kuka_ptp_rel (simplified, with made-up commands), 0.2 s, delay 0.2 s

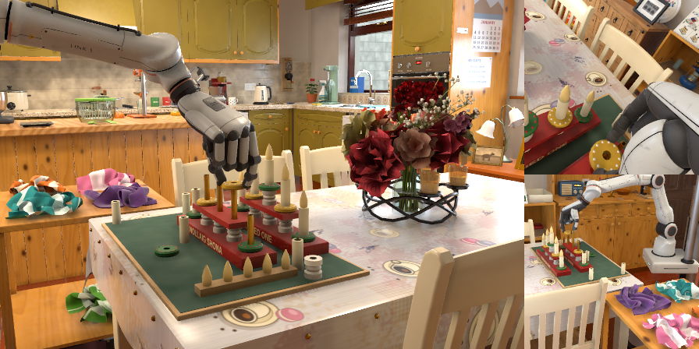R joints -19 17 85 -46 61 57, 724 167 942, 9 18 -98, 80 -59 -3, 26, tips 21 34 177, 22 98 178, 9 64 89, -14 61 79, -31 60 72. Torso joints 333. Camera 695 -863 1136, 8 98 -18, 100 -9 -1

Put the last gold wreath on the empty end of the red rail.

PTP_REL {A1 -0.03, A2 0.76, A3 2.38, A4 -0.53, A5 -3.19, A6 3.20}
GRIP(10.7)
